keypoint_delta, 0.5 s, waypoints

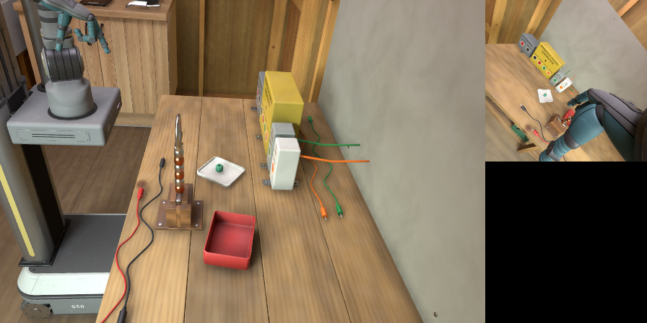R -318 287 774, 0 100 0, 100 0 8, 60, tips 13 -11 103, 13 89 104, 5 36 62. Base. Camera 644, 5 58 81, 100 -8 0

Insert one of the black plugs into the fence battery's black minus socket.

R500501497495499501504499502t500500500i501500500m500500500 B520532487
